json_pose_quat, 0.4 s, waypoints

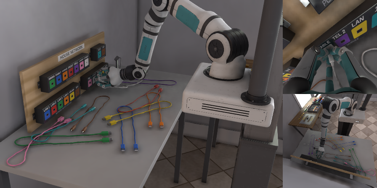R 714 -269 65, 94 -1 -34, -34 1 -94, 8, tips 0 -12 144, 11 -3 145, 9 9 143, -8 9 144, -10 -3 146. Base. Camera -17 1149 707, 29 -86 -41, -94 -34 3
{"arm": {"position": [0.714, -0.269, 0.065], "rotation": [0.405, -0.575, 0.582, -0.407], "gripper": 0.008, "thumb": [0.000, -0.012, 0.144], "index": [0.011, -0.003, 0.145], "middle": [0.009, 0.009, 0.143], "ring": [-0.008, 0.009, 0.144], "little": [-0.010, -0.003, 0.146]}, "base": [0.000, 0.000, 0.000]}

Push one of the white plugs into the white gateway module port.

{"arm": {"position": [0.723, -0.268, 0.067], "rotation": [0.406, -0.576, 0.581, -0.408], "gripper": 0.025, "thumb": [0.000, 0.014, 0.124], "index": [-0.026, 0.009, 0.110], "middle": [-0.014, -0.019, 0.112], "ring": [0.015, -0.019, 0.112], "little": [0.028, 0.009, 0.108]}}
